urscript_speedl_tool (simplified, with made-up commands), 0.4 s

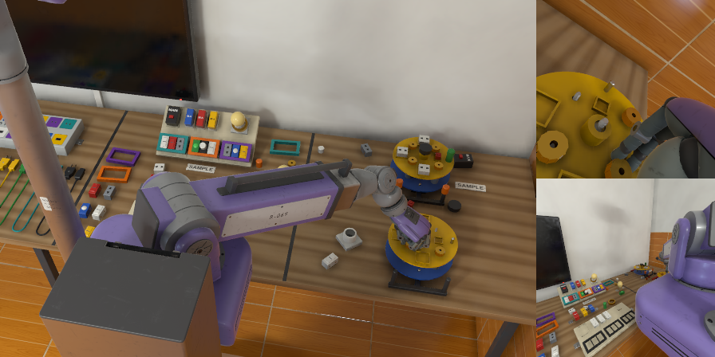R 364 1212 936, -1 100 1, 91 1 -42, 16, tips 14 31 121, 24 62 122, 6 62 123, -8 28 65, -17 31 56. Base. Camera 1312, 0 72 69, 100 0 0

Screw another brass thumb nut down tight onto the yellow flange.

speedl(in_tool([0.001, 0.000, 0.000, 0.01, 0.01, 2.20]), a=5)
rq_move(252)
set_thumb([0.000, 0.000, 0.000])
set_index([0.000, 0.000, 0.000])
set_middle([0.000, 0.000, 0.000])
set_ring([0.000, 0.000, 0.000])
set_little([0.000, 0.000, 0.000])
set_base([0.000, 0.000, 0.000])
